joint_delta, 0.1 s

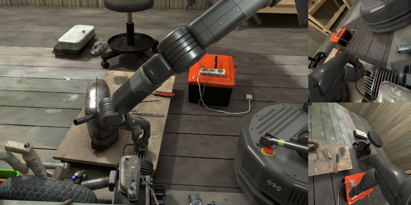R joints 115 19 -94 105 -132 85 -90, 604 6 603, 0 0 -100, 100 0 0, 96, tips 15 -12 123, 21 106 124, 4 106 125, -13 107 122, -28 104 102. L joints 58 53 -78 31 -36 67 38, 408 498 243, 0 -1 -100, -8 100 -1, 2, tips 16 -38 125, 24 -55 125, 7 -55 126, -10 -42 56, -22 -42 51. Torso joints 19. Camera -199 960 965, 62 -53 -58, -65 -76 0

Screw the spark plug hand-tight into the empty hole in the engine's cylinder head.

L481519513536523460542498t499498499i500501499m500502499r500500500l501501500
